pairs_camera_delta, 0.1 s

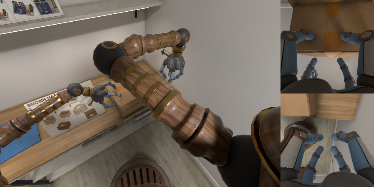R 215 -119 788, 0 62 78, 99 13 -10, 42, tips 0 -30 179, 30 0 179, 0 31 179, -31 0 179. L -206 19 849, 60 14 78, -80 5 60, 110, tips 0 65 178, 65 0 179, 0 -65 178, -65 0 178. Base. Camera 847, 0 -62 -78

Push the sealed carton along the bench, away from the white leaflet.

R: position x=+0 y=+0 z=+0 grip=+1 thumb thumb_x=+0 thumb_y=+0 thumb_z=+0 index index_x=+0 index_y=+0 index_z=+0 middle middle_x=+0 middle_y=+0 middle_z=+0 ring ring_x=+0 ring_y=+0 ring_z=+0 | L: position x=+31 y=-14 z=+11 rotation rx=+0.2 ry=+0.0 rz=-0.1 grip=-1 thumb thumb_x=+0 thumb_y=-1 thumb_z=+0 index index_x=+0 index_y=+0 index_z=+0 middle middle_x=+0 middle_y=+0 middle_z=+0 ring ring_x=+0 ring_y=+0 ring_z=+0 | base forward=+0 left=+0 turn_left=+0.0
